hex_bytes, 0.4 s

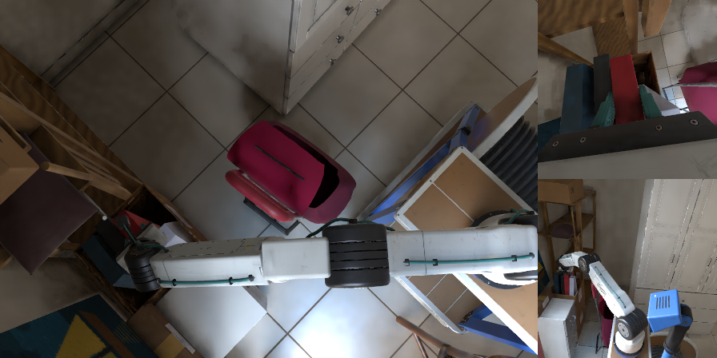R -316 1329 66, -32 89 32, 71 0 71, 40. Camera 2151, 0 99 15, 100 0 0

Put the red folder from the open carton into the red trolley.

8697FB4197F78A27F9FFF
